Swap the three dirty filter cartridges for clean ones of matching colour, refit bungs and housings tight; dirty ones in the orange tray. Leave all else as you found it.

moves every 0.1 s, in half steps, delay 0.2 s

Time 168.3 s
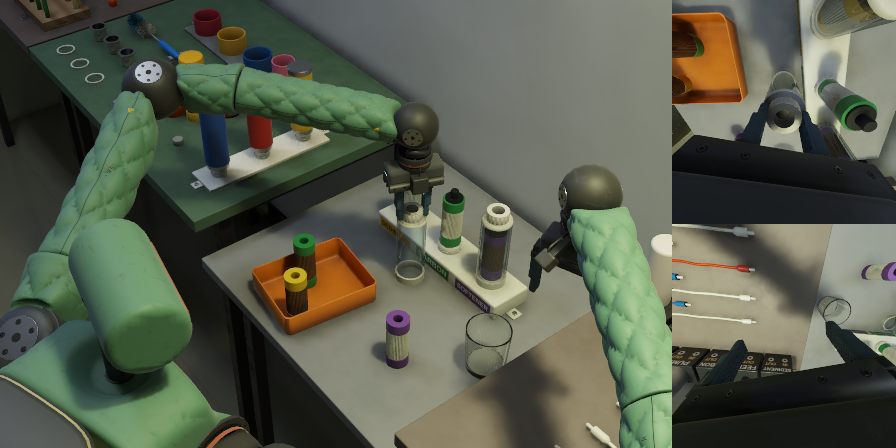C541 R587768510500600500419500558110e585741387 L532806611500600500597500525042e407737626

L498426499500464500500
L498414499500464500500
L500410500500464500500
L504406501500464500500e518458472
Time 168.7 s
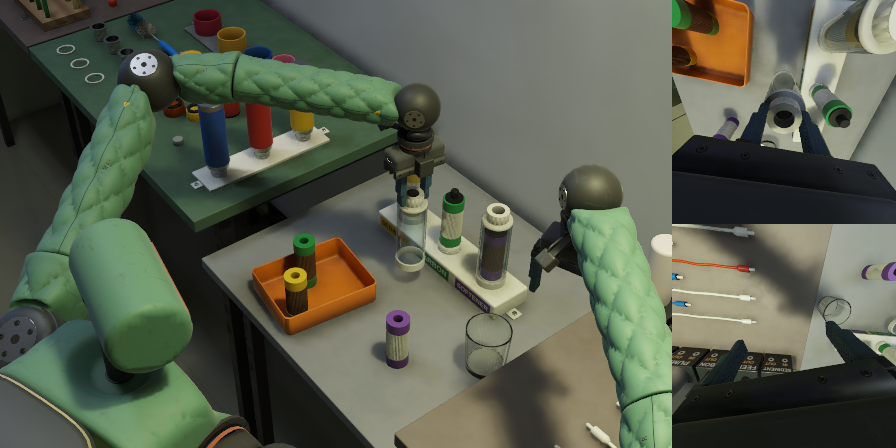C541 R587768510500600500419500558110e585741387 L533794611500600500587500549042e406731623

L505408504500464500500e521458470
L509404505501462498500
L510410507500464500500
L520412512500464500500
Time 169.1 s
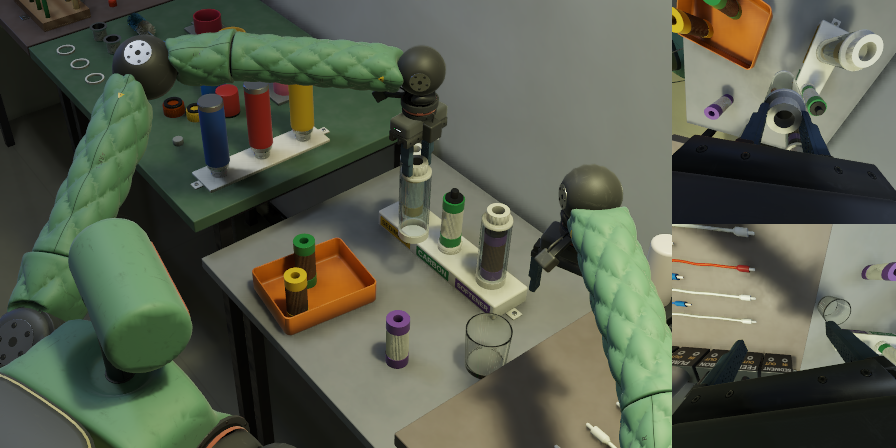C541 R587768510500600500419500558110e585741387 L534774612500600500570500571042e406721618

L529418516500464500500
L542436522501464498500
L551456527501464498500
L557476528502468501500
